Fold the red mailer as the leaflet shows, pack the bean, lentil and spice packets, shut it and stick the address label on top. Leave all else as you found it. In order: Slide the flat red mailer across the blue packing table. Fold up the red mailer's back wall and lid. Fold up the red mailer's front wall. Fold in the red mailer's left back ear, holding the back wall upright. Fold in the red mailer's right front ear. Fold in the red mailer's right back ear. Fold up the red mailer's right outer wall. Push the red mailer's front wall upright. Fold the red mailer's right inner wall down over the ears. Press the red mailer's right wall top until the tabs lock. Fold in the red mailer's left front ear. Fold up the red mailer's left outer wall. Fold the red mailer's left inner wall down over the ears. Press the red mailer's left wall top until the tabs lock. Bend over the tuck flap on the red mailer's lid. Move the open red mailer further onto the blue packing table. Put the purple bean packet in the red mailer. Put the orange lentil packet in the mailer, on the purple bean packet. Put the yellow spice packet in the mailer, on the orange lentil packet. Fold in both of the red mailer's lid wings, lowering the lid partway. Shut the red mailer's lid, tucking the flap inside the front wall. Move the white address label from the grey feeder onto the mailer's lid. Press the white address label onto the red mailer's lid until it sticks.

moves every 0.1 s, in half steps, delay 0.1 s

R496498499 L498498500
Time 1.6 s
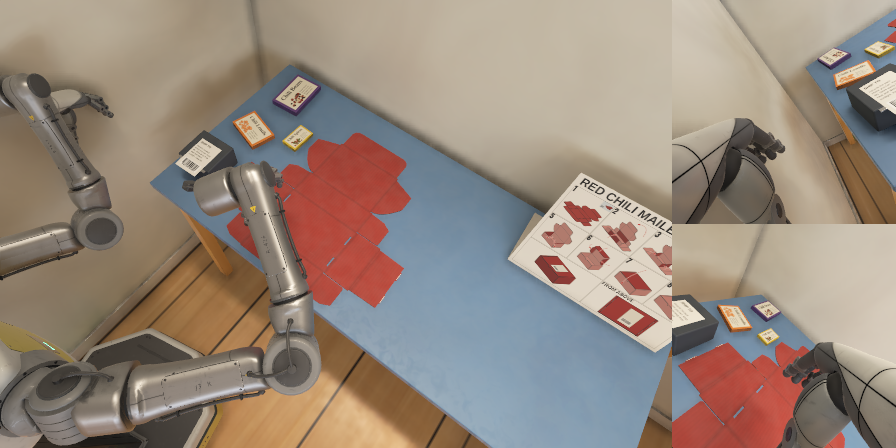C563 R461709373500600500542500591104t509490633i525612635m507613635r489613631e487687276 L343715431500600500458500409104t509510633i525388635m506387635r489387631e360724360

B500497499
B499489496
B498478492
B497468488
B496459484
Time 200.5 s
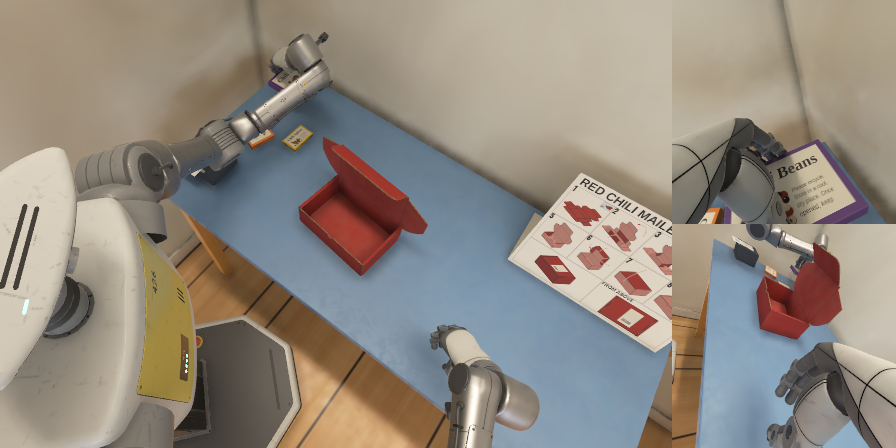C563 R568728284500600500478500598032t515526634i524575635m506575636r488575632e530664187 L476729498520595524577500436097t509510633i525396637m507396635r489396631e425709406

L476490411500536500500t497481503
L478492412498536502500t497482503
L479494414498536502500t497482503e426526464
L479494414498538500500t497482503r501503500e425520466
L479492414498538500500t497482503e428516464
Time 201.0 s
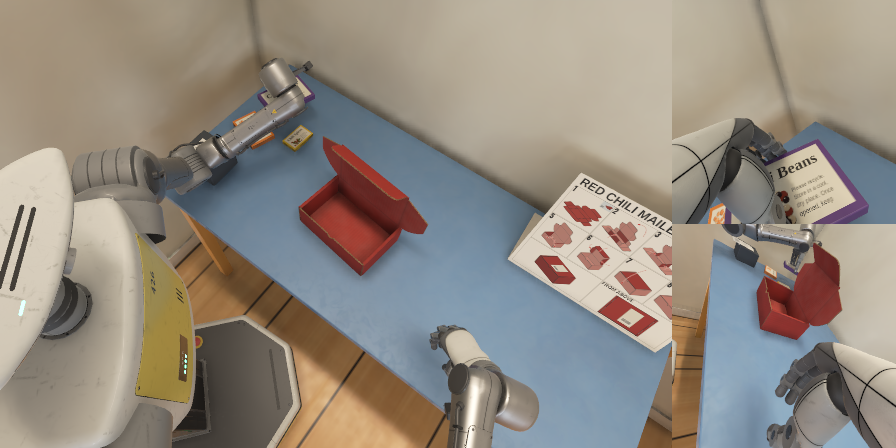C563 R568728284500600500478500598032t515526634i524575635m506575636r488575632e530664187 L471728475526595517552501414097t509509633i525396637m507396635r489396632e404718395

L477492414498536500500t497482503e430512463
L477492414498536500500t497482503e430506463
L480492412498538500500t496482503e430504463
L479490414498538500500t496482503e432500465
L479492414498536500500t496482503e432496463
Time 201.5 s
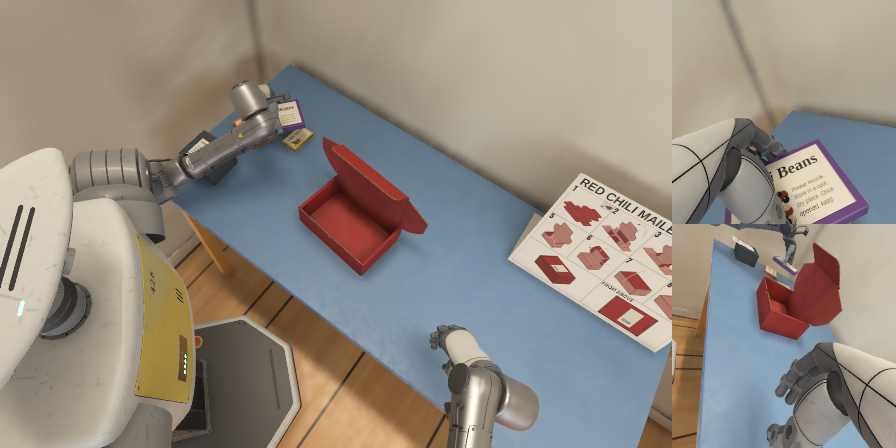C563 R568728284500600500478500598032t515526634i524575635m506575636r488575632e530664187 L466726451530595507520501402097t509509633i525396637m507396635r490396631e384720384

L499494428498534500500t496482503e455492478
L535496452498532500500t496482503e493494505
L561498472498530500500t496482503e521496525
L570498478498530500500t496482503r500504500e530496533
L550496484500524500500t496482503
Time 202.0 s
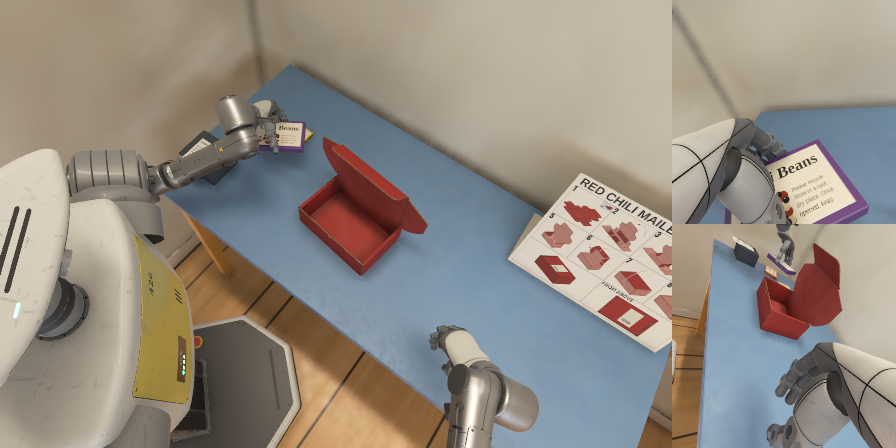C563 R568728283500600500478500598032t515526634i524575635m506575636r488575632e530664188 L473726437530595497490500400097t509509633i525396637m507397635r490396631e382718385

L522496490t496482503
Lt496482503
Lt496482503r500504501
Lt496482503
Lt496482503 B500500502
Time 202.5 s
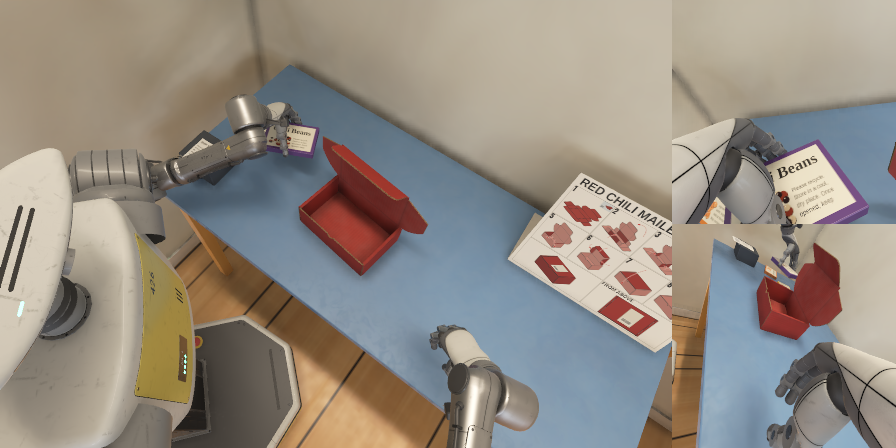C563 R568728283500600500478500598032t515526634i524575635m506575636r488575632e530664187 L478725436530595495482500402097t509509633i525396637m507397635r489396631e383718386

Lt495482503 B498498512
Lt495482503r500503500 B495496526
Lt495482503 B493493540
Lt495482503 B492491552
Lt495482503 B490490561
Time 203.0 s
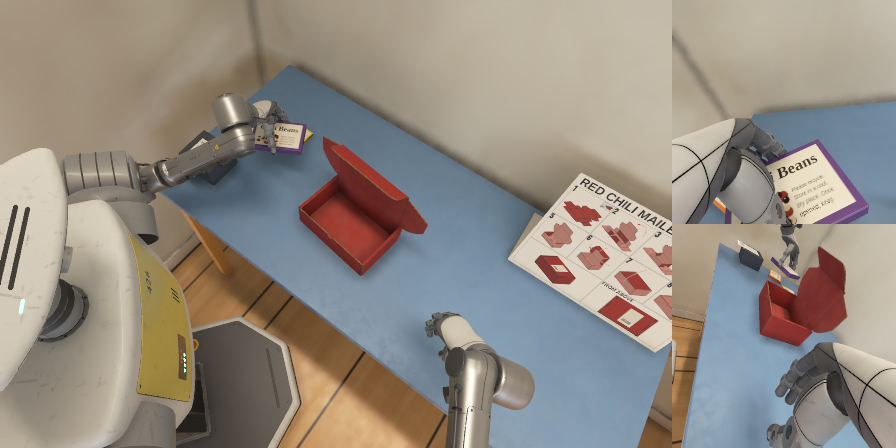C563 R565728295500600500469500595032t515526634i524575635m506575636r488575632e537664198 L462726439530595498492500400097t509510633i525396637m507397636r489396631e369718379

Lt495482503r500504501 B489489568
Lt495483503 B488487573
Lt495483503 B488487574
Lt495482503r500503500 B488488572
Lt495482503r500502500 B489489569
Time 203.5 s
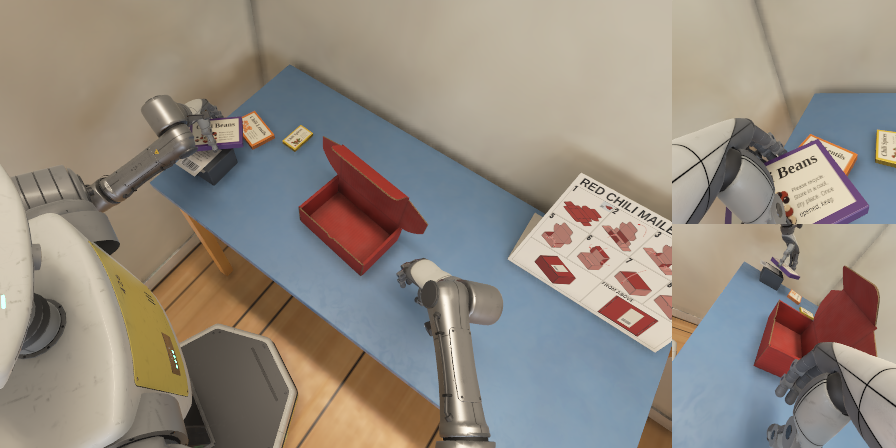C563 R551728327500600500445500584032t515526634i524575635m506575636r488575632e550664227 L414726438530595506518500402097t509510633i525396637m507397636r489396632e339718356

Lt495482503 B490490563
Lt495483503i500505501r500503500 B491491553
Lt494483503 B493493541
Lt494483503 B496495528
Lt494482503 B498498513
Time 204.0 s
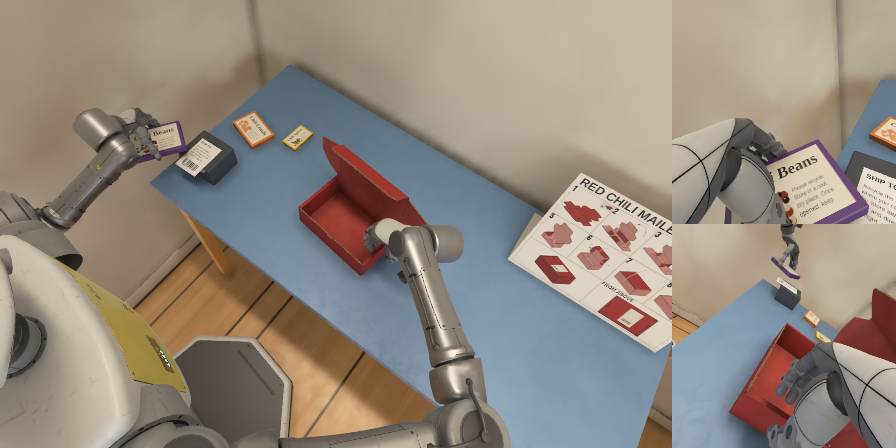C563 R535728348500600500430500571032t515526634i524575635m506575636r488575632e553664248 L378726430529595512537500407098t509510633i525396637m507397636r489396631e323718337

Lt494482503r501504500
Lt494482503
Lt494483503
Lt494483503
Lt494483503r500504501
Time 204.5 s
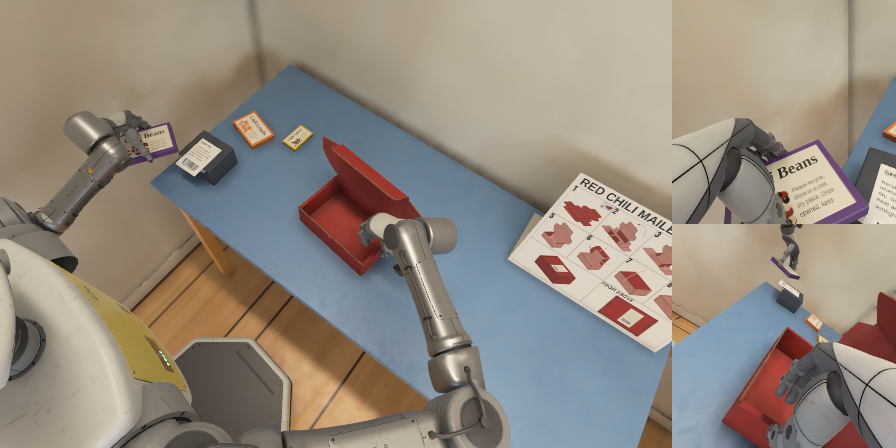C563 R534728350500600500429500570032t515526634i524575635m506575636r488575632e553664248 L376726429528595512538500408097t509510633i525396637m507397636r490396631e323718336

Lt494482503
Lt494482503
Lt494482503r500503500
Lt494483503
L501496496t494483503
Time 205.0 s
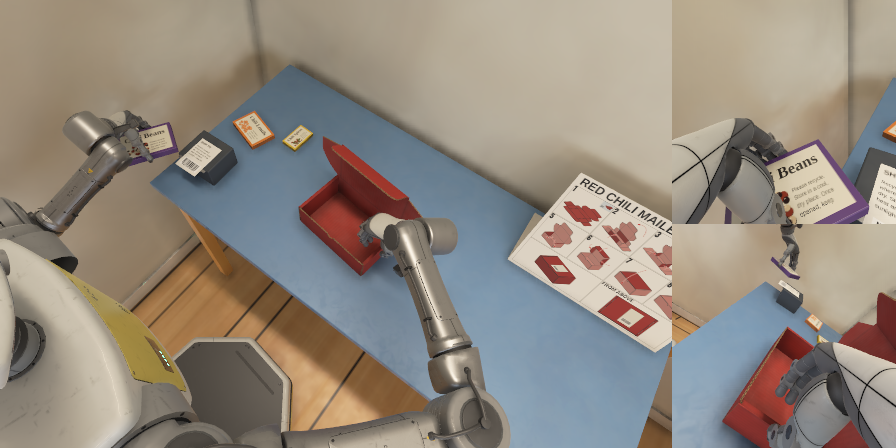C563 R534728350500600500429500570032t515526634i524575635m506575636r488575632e553664248 L376726429528595512538500408097t509510633i525396637m507397636r490396631e323718337

L528496485500508500500t494483503
L568496467500516500500t494483503r500504501
L594498458500522500500t494483503
L599498457500524500500t494483503
L597496457500524500500t494483503r500503500e534510523
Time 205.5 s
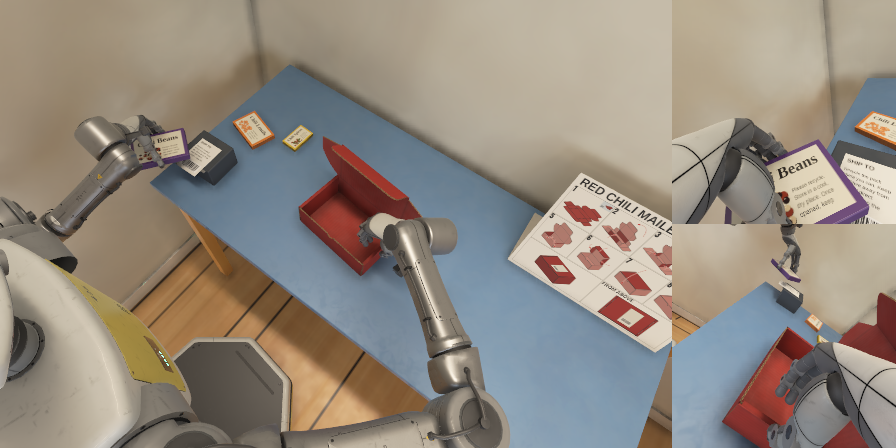C563 R534728350500600500429500570032t515526634i524575635m506575636r488575632e553664248 L392726423529595508526500404097t509510633i525396637m507397636r489396632e329721339

L597496455500524498500t494483503r500502500e535510526
L595498456498524498500t494483503
L597498457498526500500t494483503r500503500
L599496457498526500500t494483503
L597496457500524498500t494483503
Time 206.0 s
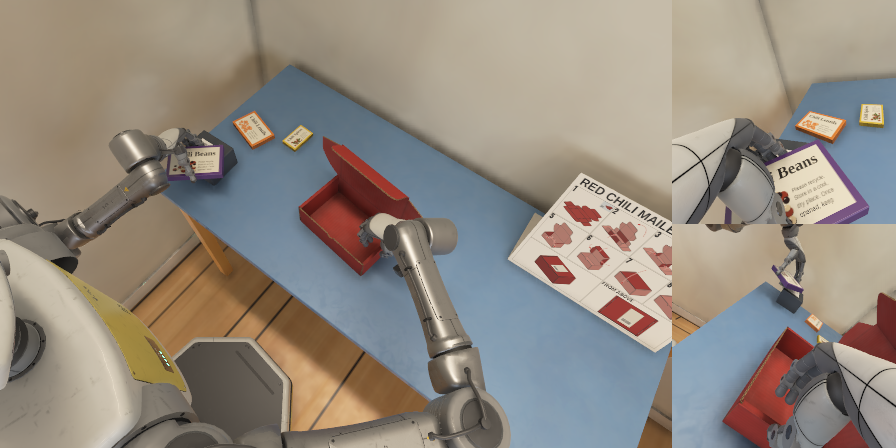C563 R534728349500600500429500570032t515526634i524575635m506575636r488575632e553664248 L418726412530595502504500400097t509510633i525396637m507397636r489396631e341724346

L597496457500524498500t494483503r500504501
L597498457498524500500t494483503e559506529
L597498457498524500500t494483503e561504529
L597498457498524498500t494483503r500503500e565506524
L597496457500524498500t494483503r501502500e569506523
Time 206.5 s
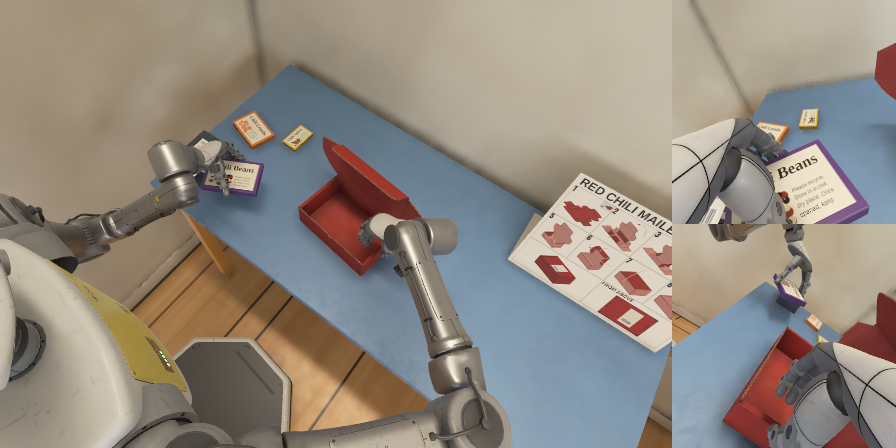C563 R534728349500600500429500570032t515526634i524575635m506575636r488575632e553664248 L445726400529595495482500402097t509510633i525396637m507397636r489396632e358726352

L596496459500524498500t494483503e569502521
L597498457498524498500t494483503r500503500e572498519
L597498457498524500500t494483503
L597496457500524500500t494483503
L597496457500524498500t494483503
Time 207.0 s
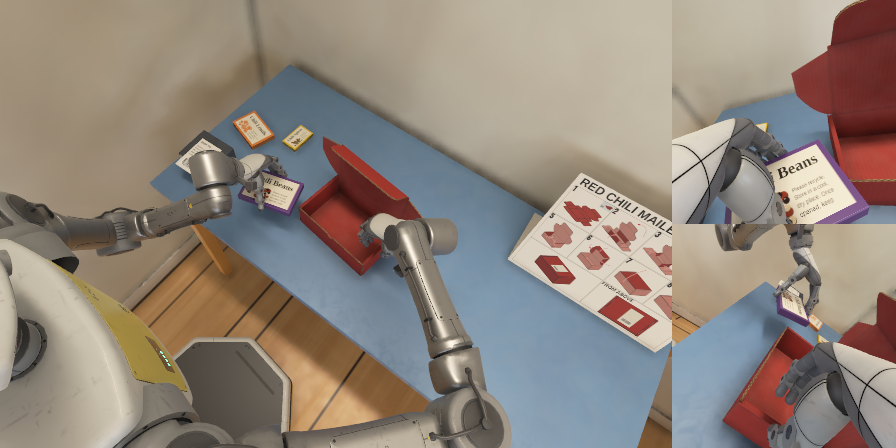C563 R534728349500600500429500570032t515526634i524575635m506575636r488575632e553664248 L472726389527595488461500408097t509510633i525396637m507397636r489396631e377726357

L597498457498524498500t494483503
L596498459498524498500t494483503r500504501
L596496459500524498500t494483503e570480515
L596496459500524498500t494483503
L594498458498524498500t494483503r501503500
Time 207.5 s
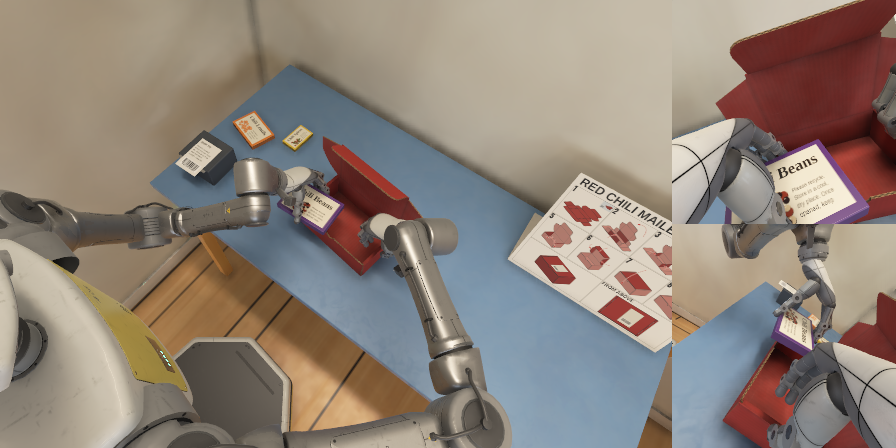C563 R534728349500600500429500570032t515526634i524575635m506575636r488575632e553663248 L499726378524595482441500419097t509510633i525396637m507397636r489396632e397722360

L592498460498524498500t494483503r501502500
L565496471500516498500t494483503
L527494487500506498500t494483503r500503500
Lt494484502
L496500501t499489501i500503500r499501500
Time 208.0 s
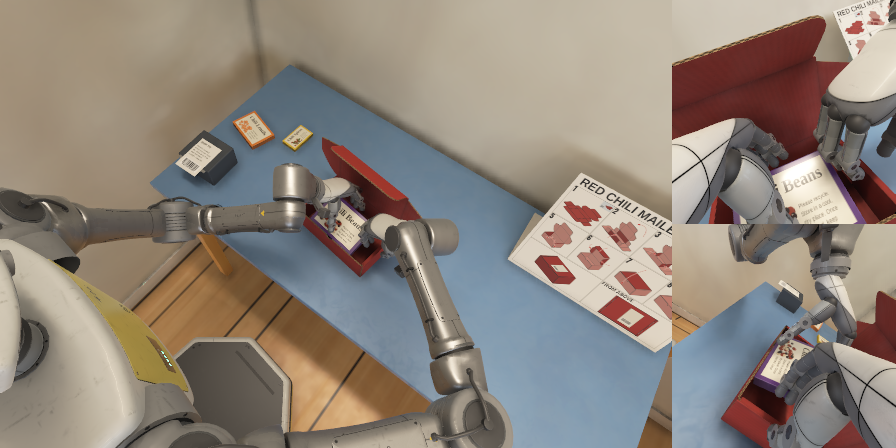C563 R534728349500600500429500570032t515526634i524575635m506575635r488575632e554663248 L516726371521595479430500429077t511496636i525401638m507406635r490399632e408718361

Lt498512497i500491498r499499500
Lt498511497i500493498m500504500r499503500
Lt499509497i500496498m500505500r499504500
Li500501499m500505500
Lt501497500i500503500m500505500r500504500
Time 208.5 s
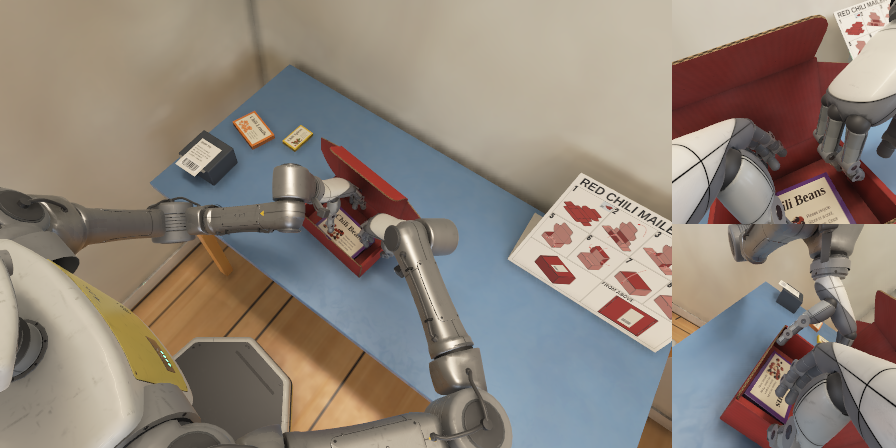C563 R534728349500600500429500570032t515526634i524575635m506575635r488575632e553663248 L516726371522595479430500429083t510502634i525396636m507410635r489402632e408718361

Lt501496500i500504500m500505500r500504500
Lt501495500m500505500r500504500
Li500503500m500505500r500504500
L498500500t501496500i500503500m500505500r500505500
Lt501495500i500503500m500505500
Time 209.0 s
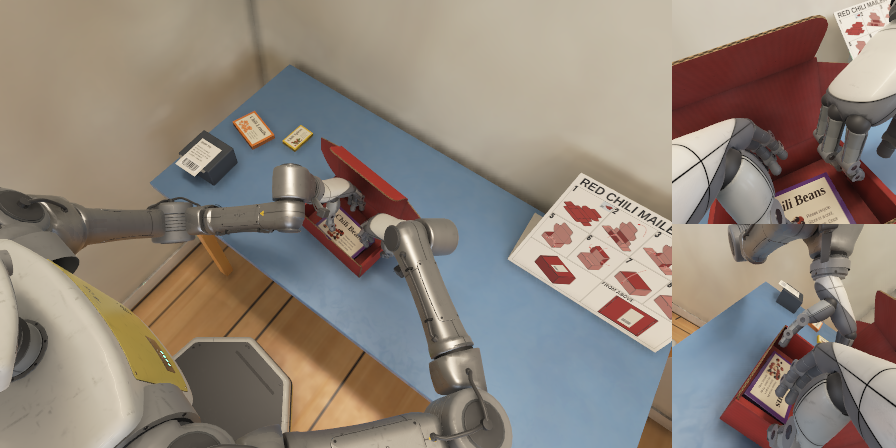C563 R534728349500600500429500570032t515526634i524575635m506575635r488575632e554663248 L516726371522595479430500429071t511497634i525401636m507418635r489408632e408718360

L498500500t501495500i500503500m500505500r500505500
Lt501495500i500503500m500505500r500505500
Lt501495500i500503500m500505500r500505500
Lt501495500i500503500m500505500r500505500
Lt501495500i500504500m500505500r500505500
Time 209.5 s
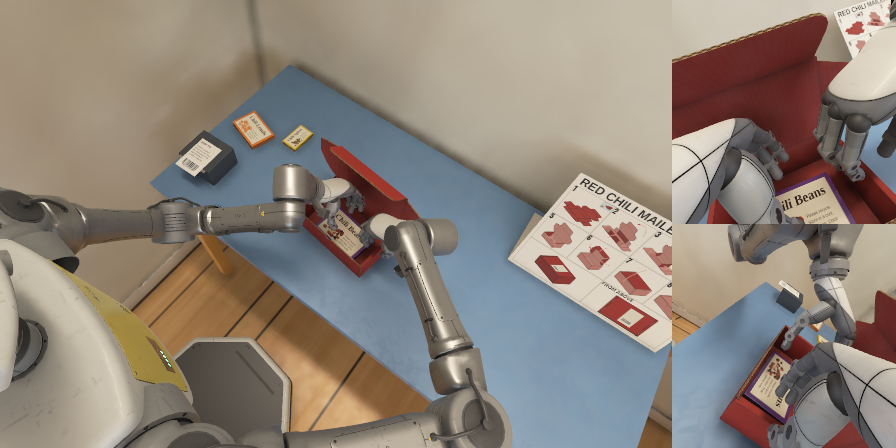C563 R534728349500600500429500570032t515526634i524575635m506575635r488575632e553663248 L516727371522595479430500429057t512489634i525406636m507426635r489415632e408719360

Lt501495500m500505500r500505500
Lt501495500i500504500m500505500r500506500
Lt501495500i500504500m500505500r500506500
Lt501495500i500504500m500505500r500506500
Lt501496501i500504500m500505500r500506500
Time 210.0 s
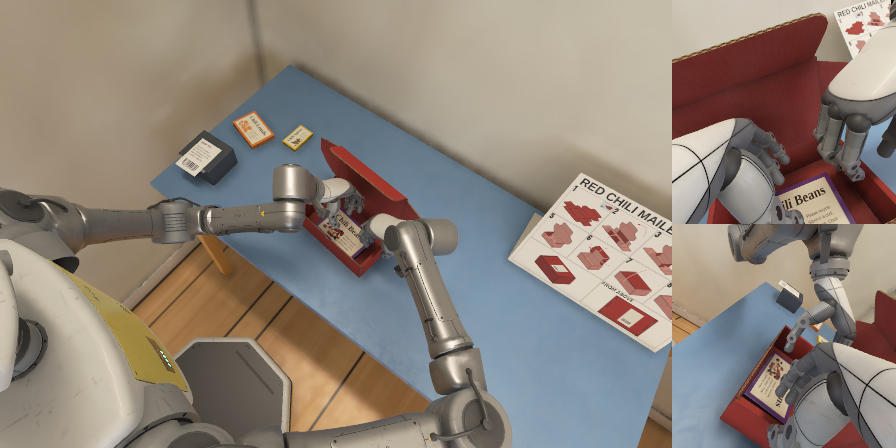C563 R534728349500600500429500570032t515526634i524575635m506575635r488575632e553663248 L516727371522595479430500429043t513482634i525411636m506433635r489424632e408719360

Lt501496501i500505500m500505500r500506500
Lt501495500i500505500m500505500r500506500
Lt501494500i500505500m500505500r500506500
Lt501494500i500506500m500506500r500506500
Lt501495500i500506500m500505500r500506500
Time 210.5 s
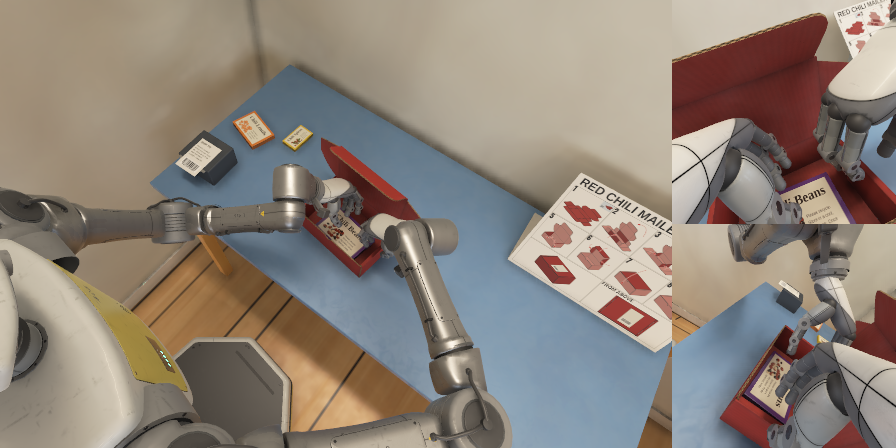C563 R534728349500600500429500570032t515526634i524575635m506575635r488575632e553663248 L516727371522595479430500429028t514474634i525419636m506441636r489433632e408719360

Lt501494500i500506500r500506500
Lt501494500i500506500r500506499
Lt501494500i500506500r500506499
Lt501495500i500506500r500505500
Lt501495500i500506500
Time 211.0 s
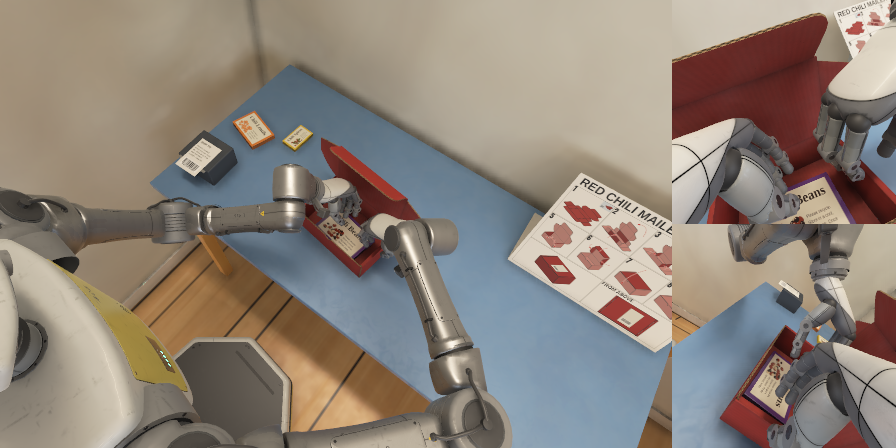C563 R534728349500600500429500570032t515526634i524575635m506575635r488575632e553663248 L516727371522595479430500429013t516466634i525428636m506445636r489443631e408719360

Lt501495500i500506500
Lt501495500i500507500
Lt501495500i500507500
L492496500t500501500i500502500m500492500r500492500
L470496506502502500500t499506500i500497500m500488500r500491499
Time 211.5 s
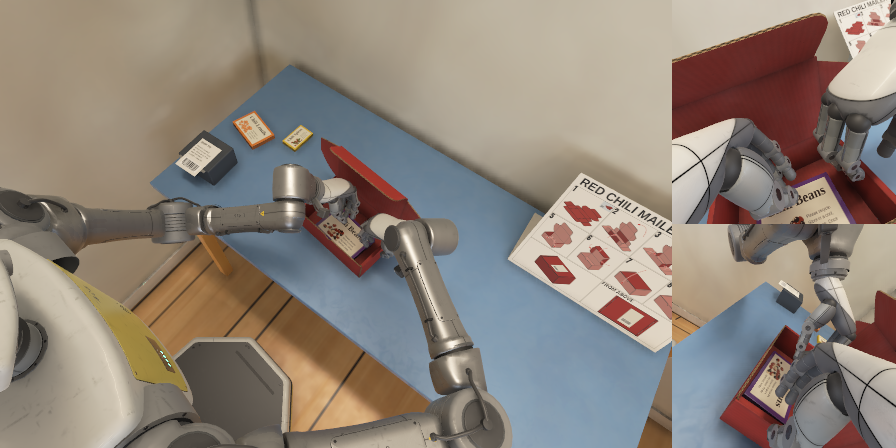C563 R534728349500600500429500570032t515526634i524575635m506575635r488575632e553663248 L516727371522595479430500429001t517459634i525438636m506445636r489445632e407719360

L449496512504502503500t498510500i500492500m500486500r500486500
L438496516504502503500t498511500i500490500m500488500r500487500
L437496519504502503500t498511500i500489500m500489500r500488500
L429496536503504505500t498511500i500489500m500489500r500488500
L421496555505504505500t498511500i500489500m500489500r500489500
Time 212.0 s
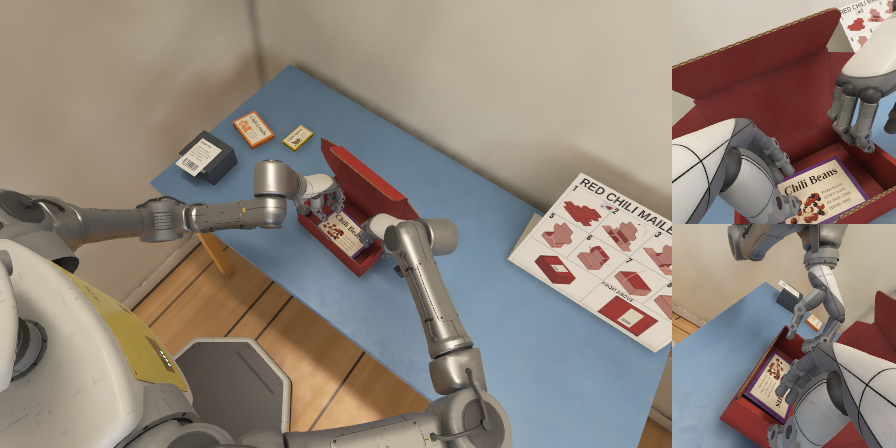C563 R534728349500600500429500570032t515526634i524575635m506575635r488575632e553663248 L502726375520596481429501430030t515472635i525426636m507426635r489425631e394721364

L416496562505504505500t498512500i500489500m500489500r500488500
L417496564505504505500t498512500i500489500m500489500r500489500e426484540
L421498567505504505500t498511500i500489500m500489500r500489500
L426498570505504505500t498511499i500488499m500489500r500489500
L428498573505504505500t498511499i500489499m500489500r500489500
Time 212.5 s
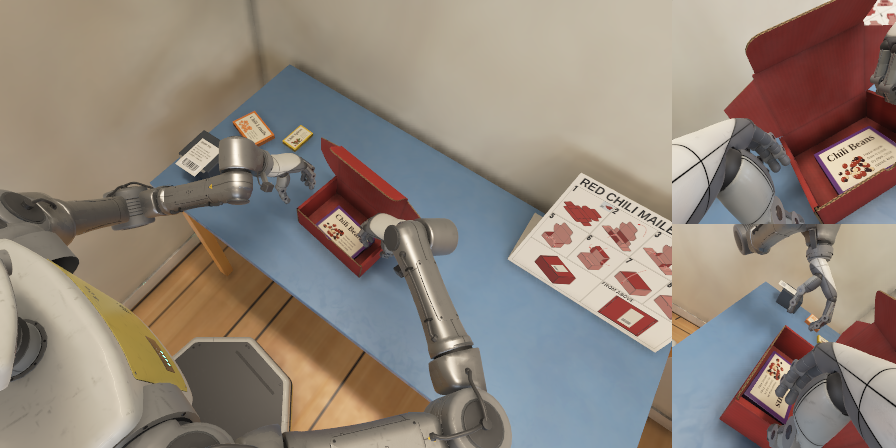C563 R534728349500600500429500570032t515526634i524575635m506575635r488575632e553664248 L480726393515598486426501433065t512490635i525408636m507408636r489407631e374717373

L432498572505504505500t498511500i500489500m500489500r500489500
L444498574505504505500t498511500i500489500m500489500r500489500
L453498576505502505500t498511499m500489499r500490500
L459498577505502505500t499510497i500490498m500489498r500489498
L462498576505502505500t499507497i500492498m500492498
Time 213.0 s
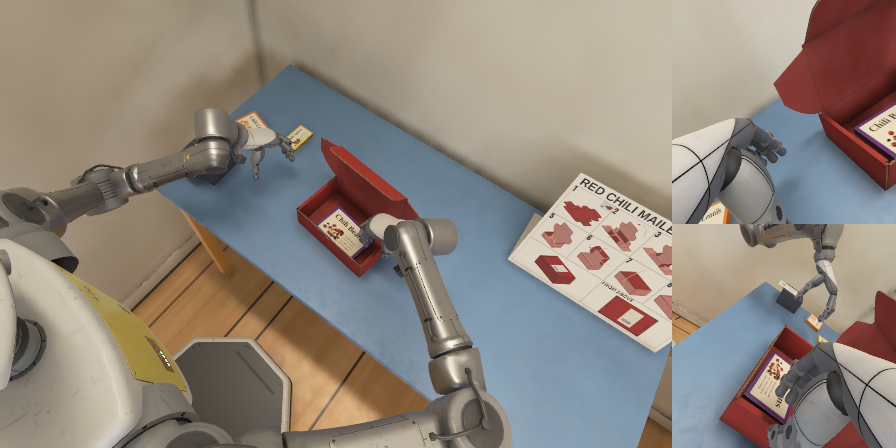C563 R534728349500600500429500570032t515526634i524575635m506575635r488575632e553664248 L464726413510599489424500436100t509508634i525392635m507391635r489390632e360709380

L460496575505502503500
L462498576507504504500
L466504577507504504500
L469506579505502503500
L471510578505502503500
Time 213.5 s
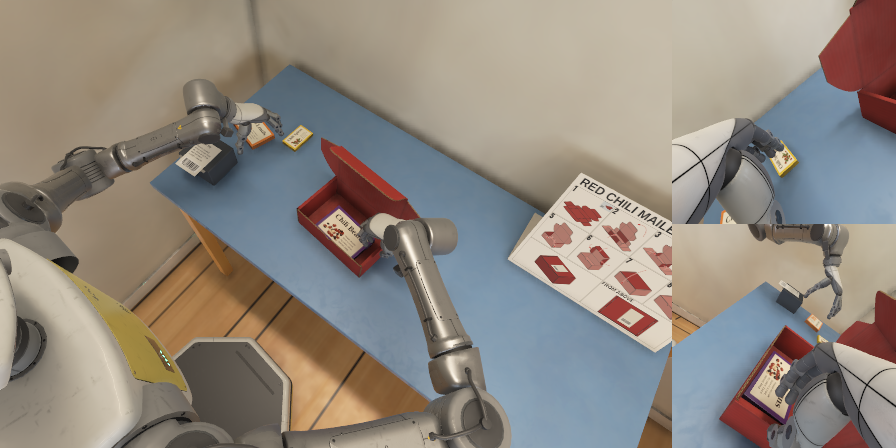C563 R534728349500600500429500570032t515526634i524575635m506575635r488575632e553664248 L454727435505600494421500438104t508513631i525385633m507385634r489384630e355701386

L473508578505502503500
L471508578505502503500
L472508576507502504500
L472508576507504504500
L474508568505502503500
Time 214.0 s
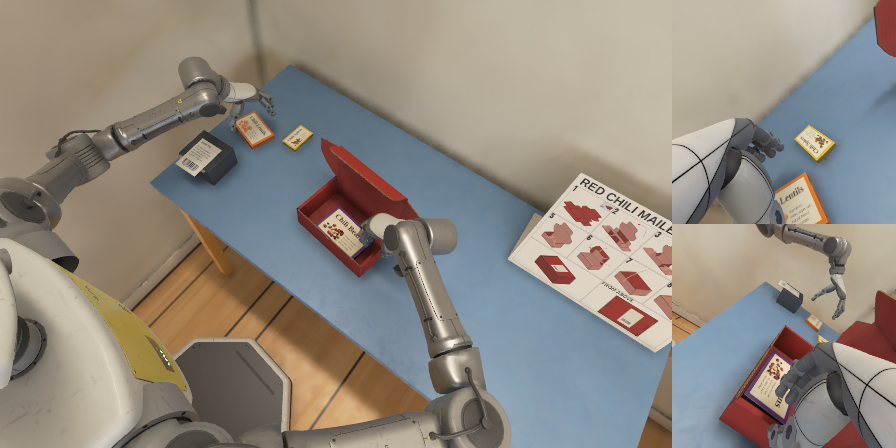C563 R534728350500600500429500570032t515526634i524575635m506575635r488575632e554664248 L446730457502600498420500441104t508513631i525385633m507385634r489384630e356694392

L486504540504500503500
hold
L500496498
hold
L499502496t500499501i500501501m500501501r500501501
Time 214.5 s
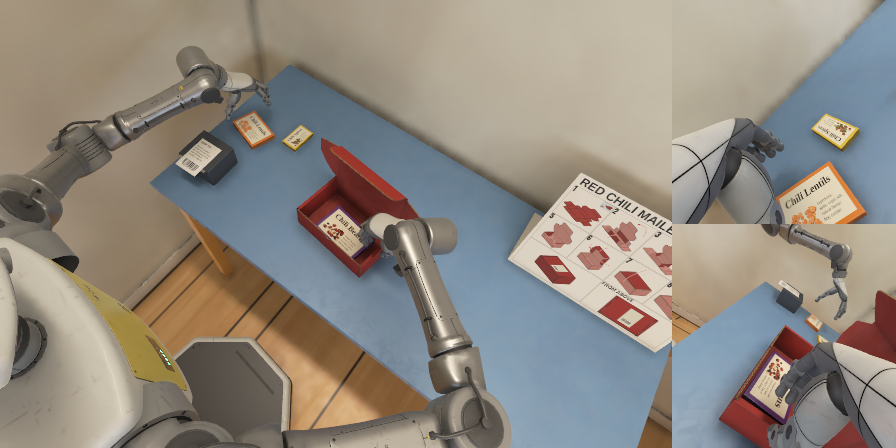C563 R534728349500600500429500570032t515526634i524575635m506575635r488575632e554663248 L443731465500600499419500441104t508513631i525385633m507385634r489384630e357692393

L501528496t500498501i500503501m499500500
L503552496t500492502i500506502m500502500
L501564496t500499500i500501500m500501500
L501560496502502500500t500501500
L501546496i500497499m500500501
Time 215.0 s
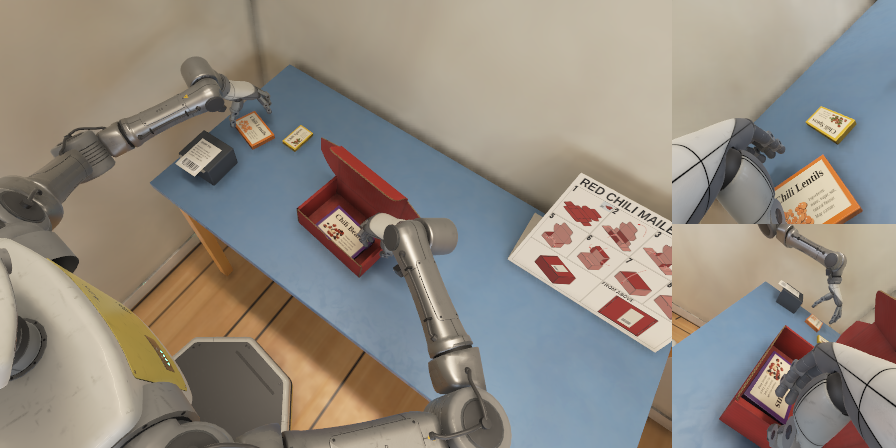C563 R534728350500600500429500570032t515526634i524575635m506575635r488575632e554664248 L444742464500600499419499441104t509509632i525388635m506386634r489385631e359697390

L501530496
L498524498
L498522498
L500524498
L500522498
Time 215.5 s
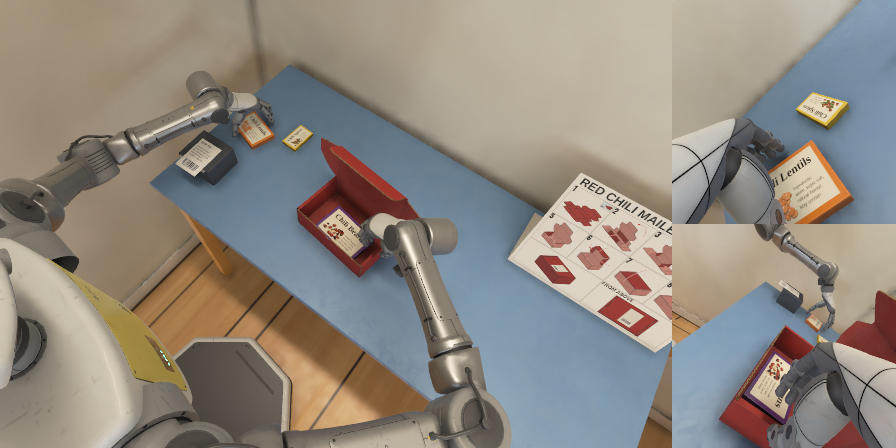C563 R534728349500600500429500570032t515526634i524575635m506575635r488575632e554663248 L444751464500600500419500442104t509512632i525386634m506386635r489385631e360700389

L500512498
hold
hold
L498500498
Lt500499501i500502501m500502501r500502501
Lt501496502i500504502m500505501r500505501
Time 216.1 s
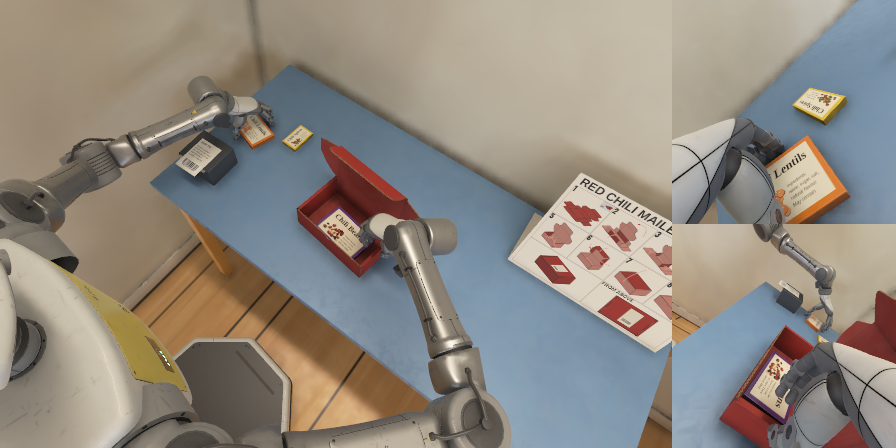C563 R534728349500600500429500570032t515526634i524575635m506575635r488575632e553664248 L444754464500600501419501442104t509512632i525386634m506386634r489385631e361701388

Li500505502r500505501
Lt501495501i500505501r500505500
Lt501496501r500504500
Lt501496500i500502500r500504500
Lt501496500i500503500m500505501r500505500
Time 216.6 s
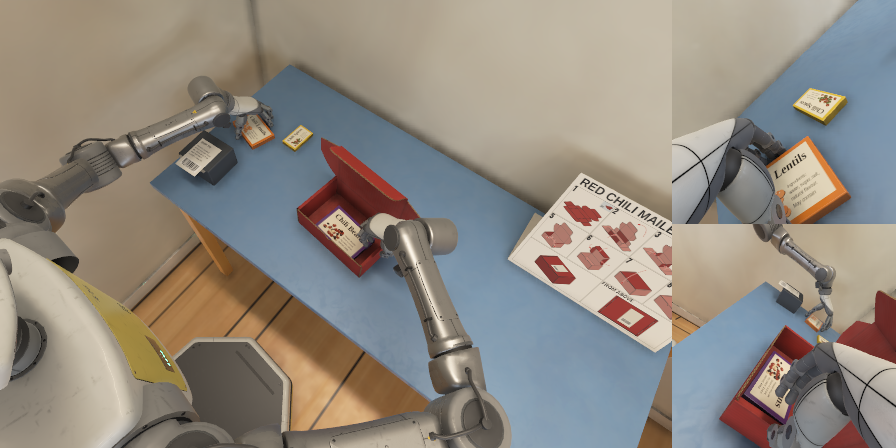C563 R534728349500600500429500570032t515526634i524575635m506575635r488575632e553664248 L444754464500600501419501442099t509506634i525392636m506388635r489392631e361701388

Li500504500m500506501r500505500
Lt501497500r500505500
Lt501497499i500503499r500505500
Lt501497500i500503500m500505500r500505500
Lt501496500i500504500m500505500r500505500
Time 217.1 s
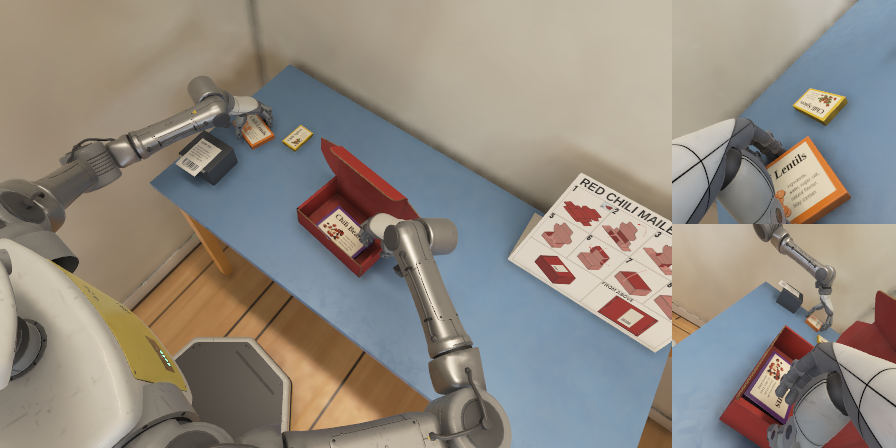C563 R534728349500600500429500570032t515526634i524575635m506575635r488575632e554664248 L444753464500600501419501442090t510500634i525398635m506390635r489400631e361701388

Lt500500501i500505500m500506500r499500500
Lm500506501
Li500499500m500506501r500499500
Lt500501500m500506501
Lt500502499
Lm500505500
Lt500501500m500505500
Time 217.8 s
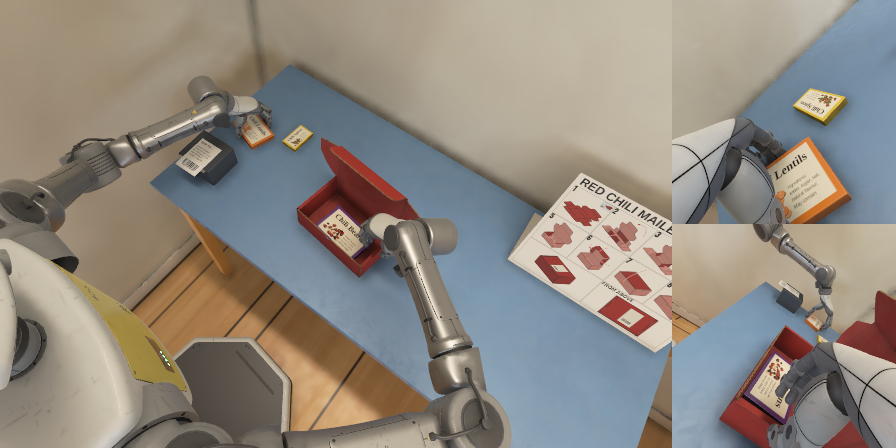C563 R534728349500600500429500570032t515526634i524575635m506575635r488575632e553664248 L444753464500600501419501442088t510503633i525399636m506396635r489400631e361701388

Lm500505500
Lm500506500
hold
Lm500506501
Lt500501500m500506501
hold
Lm500505500
Lt500496501i500502500m500501500r500501500
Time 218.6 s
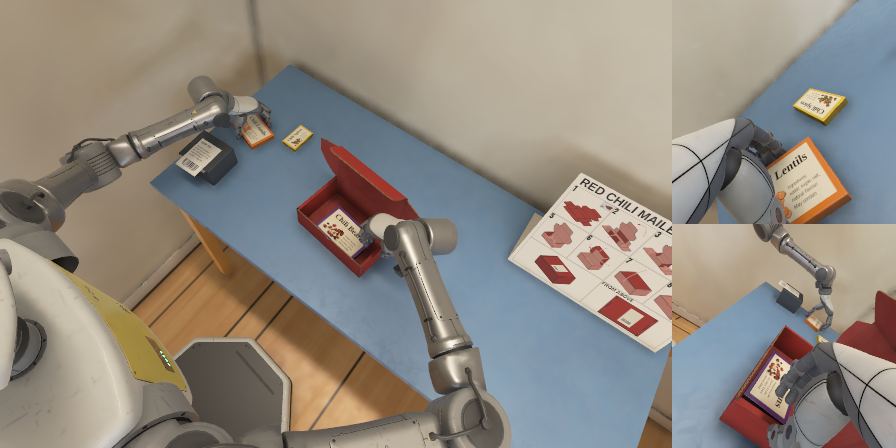C563 R534728349500600500429500570032t515526634i524575635m506575635r488575632e553664248 L444753464500600501419501442087t510503634i525399636m506402635r489400631e361700388

Lt500488501i500506500m500503500r500502500
Lt500482501i500509501m500504500r500503500
Lt500483501i500508501m500505500
Lt500484501i500509501m500508500r500503500
Lt500485500
Lt500485500
Lt500485500r500503500
Lt500485501
Lt499484501
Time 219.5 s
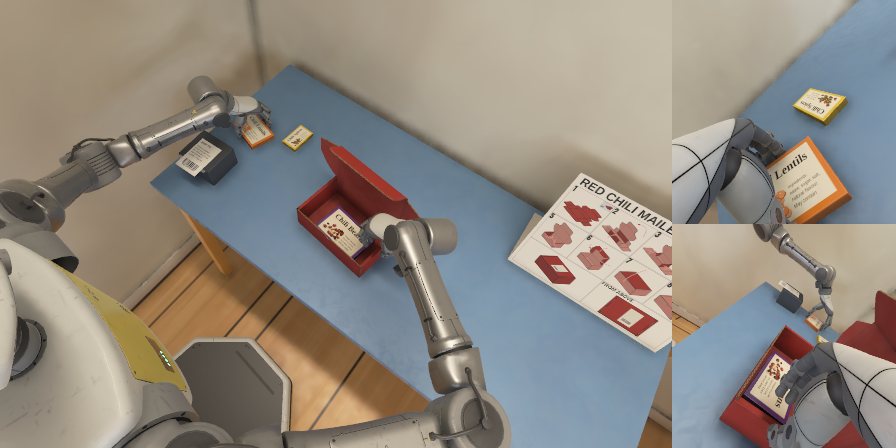C563 R534728349500600500429500570032t515526634i524575635m506575635r488575632e553664248 L444753464501600501419501442080t510499634i525403636m507402635r489402631e361701388

Lt499484501i499508500
Lt499484501
L497496495t499484501m500507500
L497480495t499484500
L498458498t499484500
L500432498t499484500r500503500
L500416498t499484500
L500410500t499484501
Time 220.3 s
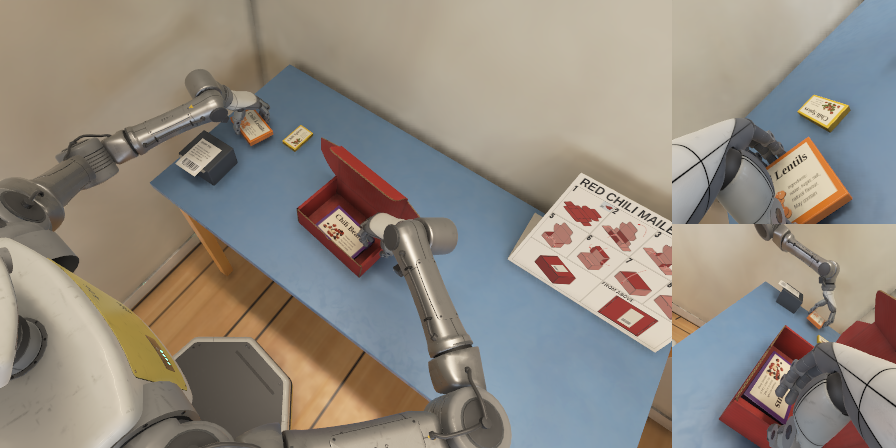C563 R534728350500600500429500570032t515526634i524575635m506575635r488575632e554663248 L444744464500600500419500442080t510499634i524403636m507403635r489402631e358696391

L506420489t499483501
L529452457498498500500t499483501
L552480425498496500500t499483500
L564492409500496500500t499483500
L566494410500496500500t499483500
